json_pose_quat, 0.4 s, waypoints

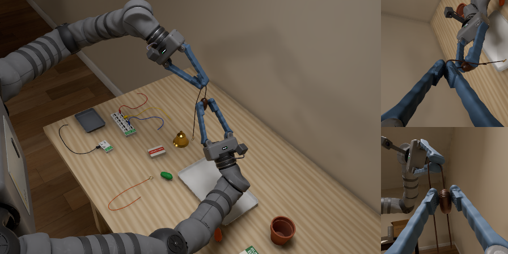R 628 103 1118, -7 77 63, 99 10 -2, 22. L 617 117 1196, 56 -58 -60, -48 36 -80, 0. Camera 231 -620 1830, 31 64 -70, 92 -39 5
{"right": {"position": [0.628, 0.103, 1.118], "rotation": [0.674, -0.292, -0.312, -0.603], "gripper": 0.022}, "left": {"position": [0.617, 0.117, 1.196], "rotation": [0.147, -0.372, 0.812, -0.424], "gripper": 0.000}}

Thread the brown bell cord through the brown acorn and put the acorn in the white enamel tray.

{"right": {"gripper": 0.001}, "left": {"position": [0.617, 0.117, 1.190]}}
